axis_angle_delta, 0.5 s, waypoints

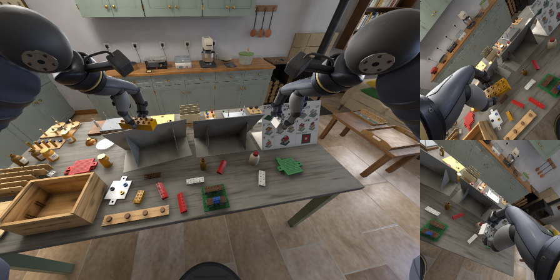R 461 -202 480, 0 1 -100, 99 14 0, 25, tips 15 27 124, 23 67 125, 6 67 125, -10 43 56, -22 42 51. L 460 204 483, 0 0 -100, -99 14 0, 25, tips 15 -26 124, 23 -67 125, 6 -67 125, -10 -43 56, -22 -42 51. Base. Head 0 43. Camera 133 1 710, 73 0 -68, 0 -100 0

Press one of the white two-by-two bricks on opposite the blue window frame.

right position: 0.0 -0.1 0.0; gripper: 1.1; thumb: 0.4 3.3 -1.3; index: -0.2 -1.8 -0.6; middle: -0.1 -1.6 -0.7; ring: 0.0 0.0 0.0; little: 0.1 0.0 0.0
left position: 0.0 -0.1 0.0; rotation: 1.00 -0.06 0.05 0.1; gripper: 1.0; thumb: 0.3 -3.3 -1.3; index: -0.2 1.7 -0.6; middle: -0.1 1.8 -0.7; ring: 0.0 0.0 0.0; little: 0.0 0.0 0.0
base: 1.4 0.1 7.1
head: 0.1 0.0
